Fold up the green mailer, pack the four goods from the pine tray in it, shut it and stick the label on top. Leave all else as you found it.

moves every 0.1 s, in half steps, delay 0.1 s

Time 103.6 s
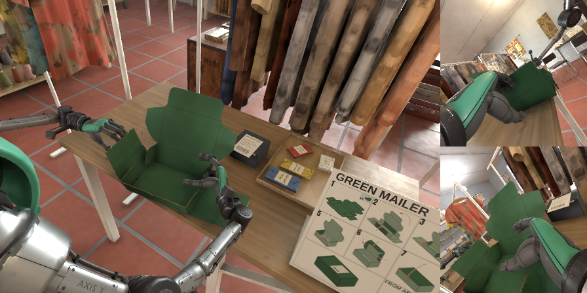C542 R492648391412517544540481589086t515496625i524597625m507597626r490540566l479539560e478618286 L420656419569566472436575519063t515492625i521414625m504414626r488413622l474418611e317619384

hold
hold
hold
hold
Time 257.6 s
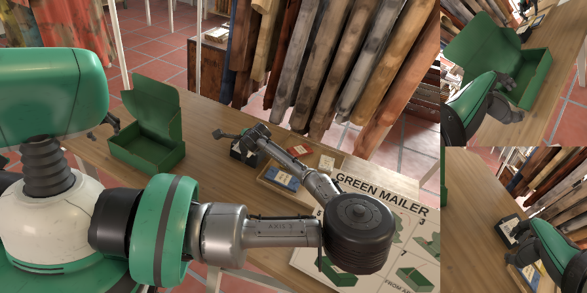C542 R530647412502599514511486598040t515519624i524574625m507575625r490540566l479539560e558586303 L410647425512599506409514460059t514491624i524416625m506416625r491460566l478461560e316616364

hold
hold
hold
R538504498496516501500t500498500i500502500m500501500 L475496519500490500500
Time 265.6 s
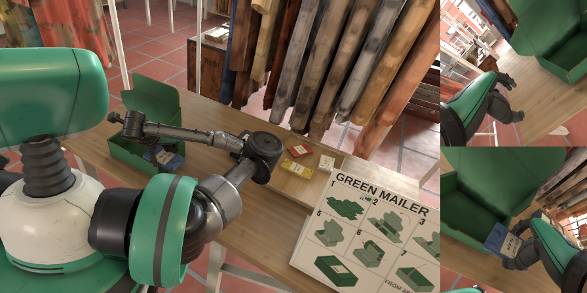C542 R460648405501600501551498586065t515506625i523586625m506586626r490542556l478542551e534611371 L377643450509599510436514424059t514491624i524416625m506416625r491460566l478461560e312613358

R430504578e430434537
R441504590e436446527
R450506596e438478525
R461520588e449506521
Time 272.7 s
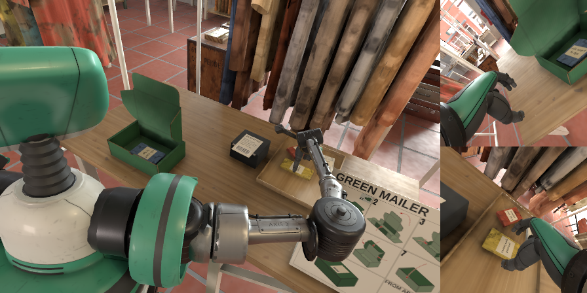C542 R585666423500600501555499584072t515504625i523591625m506590625r490540566l479539560e561608317 L377643450509599510436514424059t514491624i524416625m506416625r491460566l478461560e312613358

R500528500
R500526500500500500500
R500516500
hold
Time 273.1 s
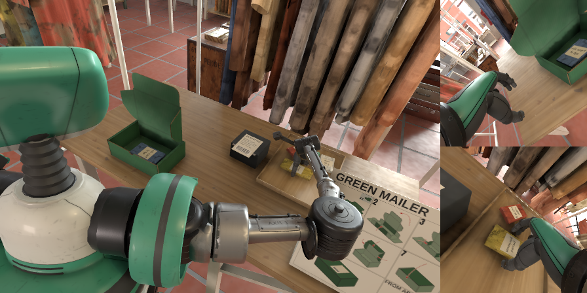C542 R585671423501600501554499584072t515504625i523591625m506590625r490540566l479539560e561608319 L377643450509599510436514424059t514491624i524416625m506416625r491460566l478461560e312613358

hold
Rt500502500i500497500m500497500
Rt500508500i500492500m500491500
Rt500511500i500488500m500488500
Rt500512500i500490500m500489500
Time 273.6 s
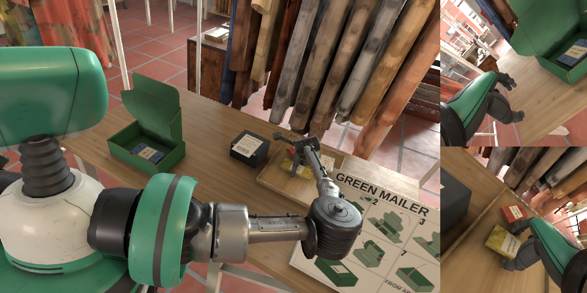C542 R585672424501600501554499584070t515504624i523589625m506590625r490540566l479539560e561608319 L377643450509599510436514424059t514491624i524416625m506416625r491460566l478461560e312613358

Ri500495500m500495500
Rt501503500i500499500m500499500
Rt501508500i500497500m500498500r500500498l500501498
Rt501513499i500495499m500496499r500500497l500500497
Rt501514499m500495499r500500497
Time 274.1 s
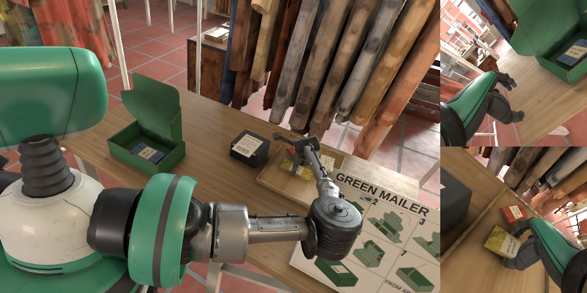C542 R585672424500600501554499584055t515508624i524579626m506579625r490540565l479539559e561608319 L377643450509599510436514424059t514491624i524416625m506416625r491460566l478461560e312613358

Rt501515499i499493499m500493499r500500497l501500497
Rt501515499r500500497
Rr500500497l501501498
Rr500500497l500500498
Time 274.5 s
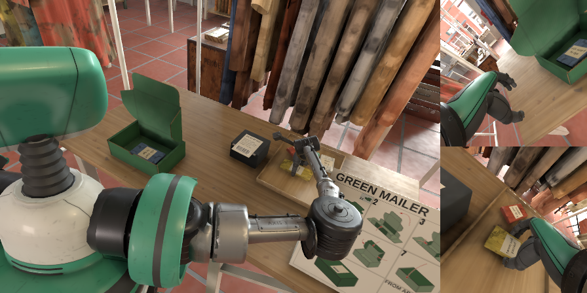C542 R585672424500600501554499584053t515509624i523577625m506577625r490540561l479540555e561608319 L377643450509599510436514424059t514491624i524416625m506416625r491460566l478461560e312613358

Rl500500498
R502502500r500501497l500500498
R502486500
R502468500
R500456500t501515499r499501499l500501499
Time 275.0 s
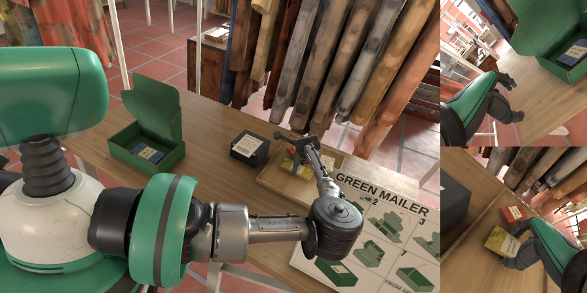C542 R585670424501600501554499584053t515510624i523578625m506578625r490541557l479540552e561608319 L378643450509599510436514424059t514491624i524416625m506416625r491460566l478461560e312613358

R500458498
R500474498
Rr500502499l500501499
R500498502
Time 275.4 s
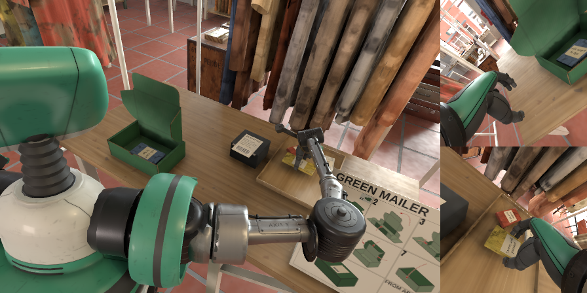C542 R585663423501600501554498584053t515510624i523578625m506578625r490541557l478541552e561608317 L377643450509599510436514424059t514491624i524416625m506416625r491460566l478461560e312613358

hold
hold
hold
R481456498
R462418495
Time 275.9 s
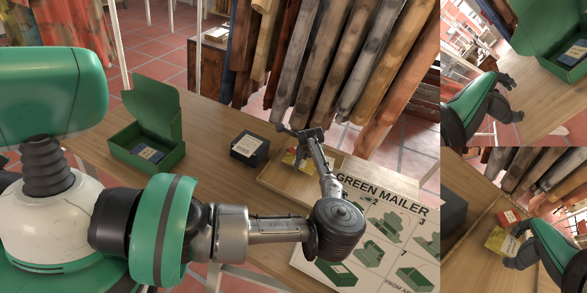C542 R586663423501600501554499584053t515510624i523578625m506578625r490543556l478542551e561607317 L377643450509599510436514424059t514491624i524416625m506416625r491460566l478461560e312613358

R445418491
R428442488
R409468486
R397488484
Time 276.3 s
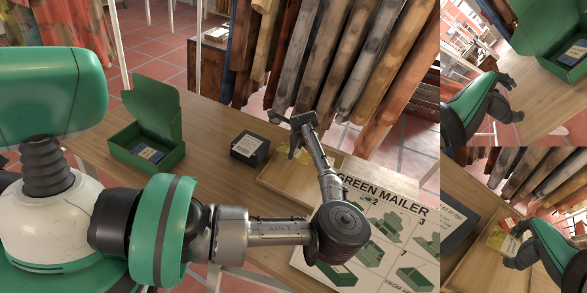C542 R574648422501600502554498584053t515510624i523578625m506578625r490543556l478542551e562606314 L377643450509599510436514424059t514491624i524416625m506416625r491460566l478461560e312613358

R392496483498498502500
R390496484
R388498482
R389498484500498500500
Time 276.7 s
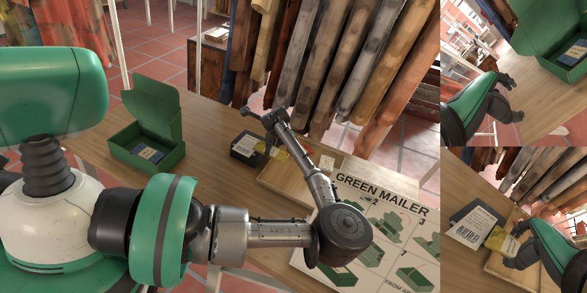C542 R551646418501600502554498584053t515510624i523578625m506578625r490543556l478542551e562606313 L377643450509599510436514424059t514491624i524416625m506416625r491460566l478461560e312613358

R389498484
R389498484e501492545
R390496484
R392494483498498500500
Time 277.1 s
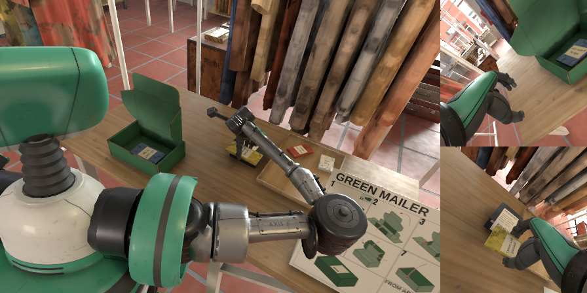C542 R527646414501600502553498585053t515510624i523578625m506578625r490543556l478542551e561605320 L377643450509599510436514424059t514491624i524416625m506416625r491460566l478461560e312613358

R390498482
R390500482
R392502479t500515499i500494500m500493498e475490585
R393502477500498500500e467486586
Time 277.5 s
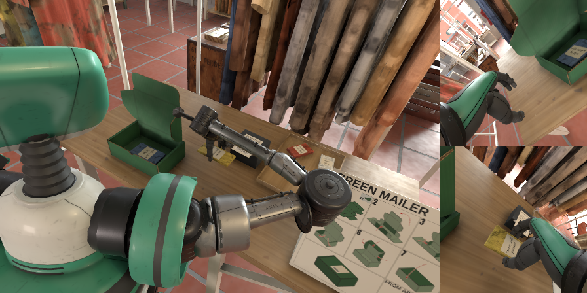C542 R503645409501600501552498585053t515510624i523578625m506578625r490543556l478542551e558604335 L377643450509599510436514424059t514491624i524416625m506416625r491460566l478461560e312613358

R394504473e455486591
R396508470e446490593
R395508477e432484596
R396506491e420458590
